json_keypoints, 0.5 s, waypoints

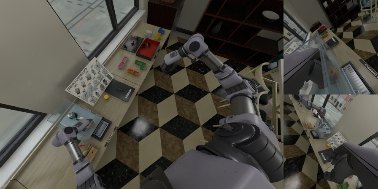R 450 -419 452, 0 0 -100, 47 88 0, 30, tips 15 24 124, 22 69 125, 5 69 125, -11 40 66, -27 37 59. L 495 270 191, -4 0 -100, -52 85 2, 22, tips 15 -28 124, 22 -66 125, 5 -64 125, -12 -42 56, -28 -40 51. Base. Camera 208 -33 997, 32 -22 -92, -57 -82 0
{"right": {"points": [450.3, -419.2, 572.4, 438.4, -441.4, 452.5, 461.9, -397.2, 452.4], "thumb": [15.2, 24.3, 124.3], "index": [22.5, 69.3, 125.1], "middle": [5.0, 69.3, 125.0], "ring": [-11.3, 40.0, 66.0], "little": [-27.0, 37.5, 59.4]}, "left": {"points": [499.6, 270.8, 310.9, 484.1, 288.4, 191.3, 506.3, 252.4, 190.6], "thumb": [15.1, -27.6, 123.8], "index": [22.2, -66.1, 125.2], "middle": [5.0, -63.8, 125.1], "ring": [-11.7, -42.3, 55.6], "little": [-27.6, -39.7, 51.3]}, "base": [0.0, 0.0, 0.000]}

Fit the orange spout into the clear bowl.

{"right": {"points": [450.5, -419.0, 572.5, 438.4, -441.3, 452.5, 461.9, -397.2, 452.4], "thumb": [15.1, 24.4, 124.3], "index": [22.3, 69.1, 125.4], "ring": [-11.4, 40.0, 66.1], "little": [-27.3, 37.4, 59.5]}, "left": {"points": [499.6, 270.7, 304.4, 487.9, 282.3, 184.7, 502.6, 258.4, 184.3], "thumb": [16.2, -40.5, 120.3], "index": [22.2, -59.3, 123.1], "middle": [5.0, -57.1, 122.5], "ring": [-11.5, -41.5, 56.4], "little": [-27.2, -39.1, 51.5]}, "base": [0.0, 0.3, 0.000]}
